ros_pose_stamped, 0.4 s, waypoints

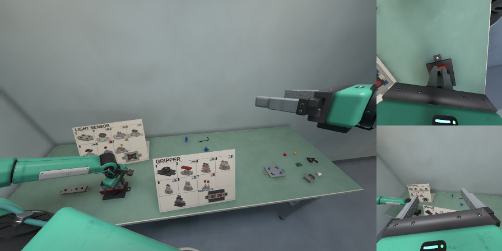R 437 -102 1507, 64 70 -32, 71 -69 -11, 110. L 358 468 934, 0 1 -100, -100 3 0, 11. Base. Head 15 40. Camera 137 24 1638, 74 20 -64, 26 -96 0
right_pose: {position: {x: 0.4367, y: -0.1023, z: 1.5065}, orientation: {x: -0.759, y: -0.287, z: -0.520, w: 0.267}}
right_gripper: {position: 0.1100}
left_pose: {position: {x: 0.3581, y: 0.4681, z: 0.9344}, orientation: {x: -0.697, y: 0.717, z: 0.005, w: 0.002}}
left_gripper: {position: 0.0107}
base: {forward: 0.0000, left: 0.0000, turn_left: 0.000}
head: {pan: 0.267, tilt: 0.690}

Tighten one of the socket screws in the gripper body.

right_pose: {position: {x: 0.4363, y: -0.1024, z: 1.5066}, orientation: {x: -0.759, y: -0.287, z: -0.520, w: 0.267}}
left_pose: {position: {x: 0.3633, y: 0.4704, z: 0.9352}, orientation: {x: -0.927, y: 0.375, z: 0.004, w: 0.003}}
left_gripper: {position: 0.0238}
